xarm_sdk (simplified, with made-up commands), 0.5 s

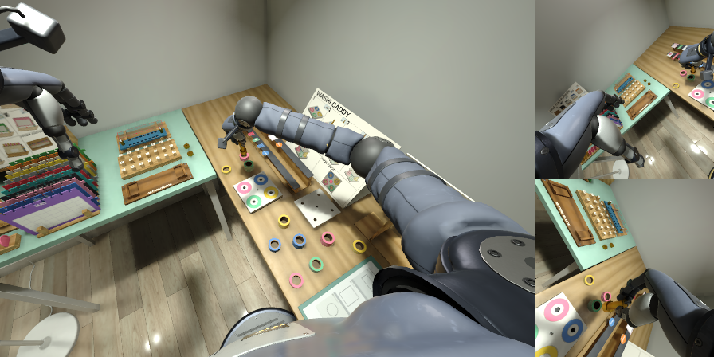R 675 -123 228, 15 -26 -95, 86 51 0, 8, tips 15 34 124, 23 56 125, 6 56 125, -10 43 56, -22 41 51. L 475 173 495, 0 0 -100, -100 0 0, 96, tips 15 12 123, 21 -106 124, 4 -106 125, -13 -107 122, -28 -104 102. Base. Head -20 52. Camera 122 -25 728, 58 -21 -79, -34 -94 0
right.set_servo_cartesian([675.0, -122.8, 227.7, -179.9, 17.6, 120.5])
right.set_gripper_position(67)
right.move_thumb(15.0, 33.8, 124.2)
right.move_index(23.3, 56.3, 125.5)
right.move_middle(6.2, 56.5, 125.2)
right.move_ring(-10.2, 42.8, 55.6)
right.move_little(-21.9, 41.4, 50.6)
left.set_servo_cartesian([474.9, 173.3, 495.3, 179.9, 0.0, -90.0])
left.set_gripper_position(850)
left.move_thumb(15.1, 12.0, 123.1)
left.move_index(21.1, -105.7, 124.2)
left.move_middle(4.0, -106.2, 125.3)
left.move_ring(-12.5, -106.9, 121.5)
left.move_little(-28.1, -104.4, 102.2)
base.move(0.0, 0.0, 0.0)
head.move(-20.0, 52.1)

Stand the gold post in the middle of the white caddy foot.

right.set_servo_cartesian([599.9, -149.5, 143.1, -180.3, 8.8, 91.7])
right.set_gripper_position(0)
right.move_thumb(15.6, 50.2, 118.9)
right.move_index(22.3, 47.8, 122.0)
right.move_middle(5.7, 47.7, 121.1)
right.move_ring(-10.4, 43.0, 55.3)
right.move_little(-21.5, 41.4, 50.7)
left.set_servo_cartesian([474.2, 172.9, 495.6, 180.0, 0.0, -90.0])
head.move(-19.9, 52.0)
